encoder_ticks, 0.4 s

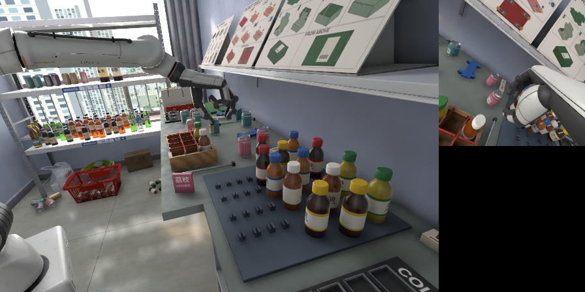R joints 4 6 89 -37 44 22, 734 -93 1025, 23 -10 -97, 88 -39 25, 40, tips 21 36 177, 34 97 178, 9 97 178, -14 57 93, -30 55 84. Torso joints 305. Base. Camera 290 -667 1219, 55 74 -39, 78 -63 -8
2094,2116,3064,1623,2545,2303,40,21,36,177,34,97,178,9,97,178,-14,57,93,-30,55,84,305,0,0,2048

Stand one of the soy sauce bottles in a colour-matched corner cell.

2188,2131,3064,1626,2494,2317,40,21,36,177,34,97,178,9,97,178,-14,57,94,-30,56,84,305,0,0,2048
